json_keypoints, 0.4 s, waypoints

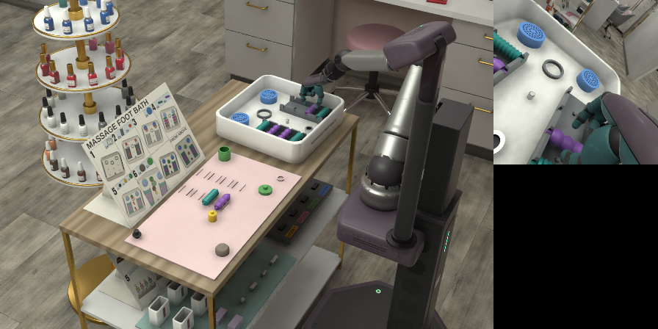R 481 -346 82, 0 0 -100, 100 -5 0, 20, tips 15 22 124, 15 71 126, 7 44 68, -10 41 60, -22 40 53. Base. Camera -449 1700 1474, 41 -69 -60, -86 -51 0
{"arm": {"points": [480.3, -345.7, 202.2, 460.6, -344.6, 82.1, 500.9, -346.7, 82.2], "thumb": [14.8, 22.3, 124.4], "index": [15.4, 71.2, 125.8], "middle": [6.8, 44.0, 68.1], "ring": [-10.0, 40.8, 59.5], "little": [-22.1, 40.4, 53.4]}, "base": [0.0, 0.0, 0.000]}

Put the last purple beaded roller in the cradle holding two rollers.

{"arm": {"points": [484.7, -187.6, 239.7, 463.9, -187.5, 119.8, 504.7, -188.9, 119.7], "thumb": [14.9, 22.0, 124.4], "index": [15.4, 71.4, 125.8], "middle": [6.0, 44.0, 73.4], "ring": [-10.0, 40.6, 65.0], "little": [-21.5, 39.5, 58.5]}, "base": [0.1, 0.0, 0.000]}
